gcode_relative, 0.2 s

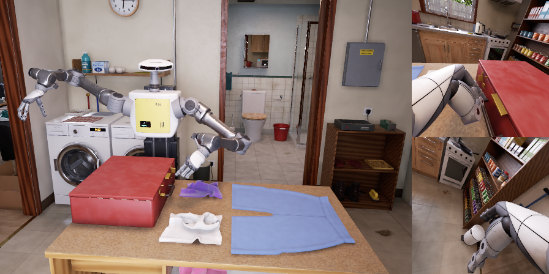R 378 -599 353, 0 0 -100, 87 -50 0, 104, tips 9 -10 133, 25 112 135, 7 113 135, -11 113 131. L 631 241 152, 0 -70 -71, -100 0 0, 0, tips 22 -48 87, 19 -52 135, 6 -47 80, -11 -43 72. Base. Camera 2042 488 729, -96 -8 -27, -9 100 1

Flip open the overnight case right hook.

T2 G91 G1 X-33.6 Y0.1 Z-0.3
